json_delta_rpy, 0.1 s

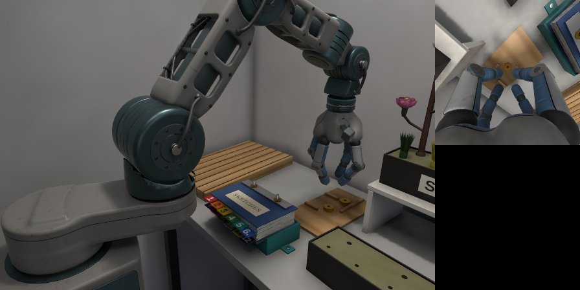R 643 -87 109, 0 0 -100, 0 100 0, 33, tips 0 -26 157, 26 0 157, 0 26 157, -26 0 157. Base. Camera 5 -503 471, 55 75 -37, 80 -60 -2

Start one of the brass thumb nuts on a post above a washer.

{"arm": {"position": {"x": 0.0, "y": 0.0, "z": -6.7}}}
